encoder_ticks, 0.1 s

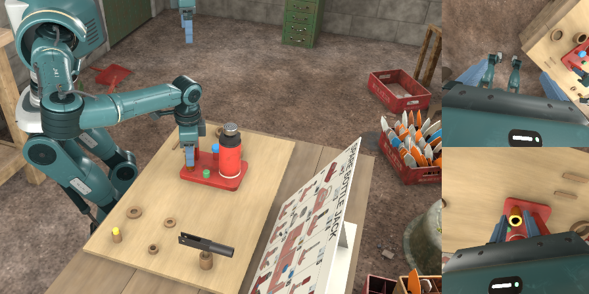R joints 70 83 -80 113 -96 82 34, 372 -405 74, 0 0 -100, 8 100 0, 34. L joints 120 4 -99 82 -60 88 -105, 413 -54 287, 0 0 -100, 0 -100 0, 110. Torso joints 406. Base. Camera 296 -1338 828, 14 78 -61, 99 -17 0
2849,2994,1137,3329,957,2982,2439,34,3411,2096,926,2986,1368,3054,859,110,406,0,0,2048

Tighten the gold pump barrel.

2839,2994,1147,3329,956,2983,2132,34,3411,2096,926,2986,1368,3054,859,110,406,0,0,2048
